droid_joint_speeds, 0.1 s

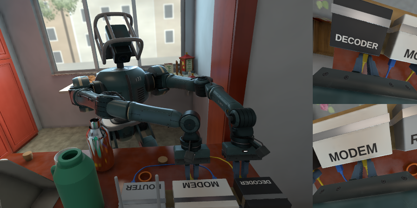R joints 96 -11 -108 38 -82 80 76, 602 40 72, 17 -8 -98, -46 -89 -1, 14. L joints 93 17 -102 40 -78 74 -6, 672 187 72, 17 -10 -98, -46 -89 1, 14. Torso joints 267. Base. Camera 947 -240 533, -84 40 -37, 45 89 -6

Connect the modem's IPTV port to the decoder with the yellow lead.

[0.00, 0.00, 0.00, -0.01, 0.00, 0.00, 0.00, 1.00, -0.02, -0.12, 0.02, -0.20, 0.02, 0.03, -0.08, 1.00, 0.000, 0.000, 0.000, 0.00]
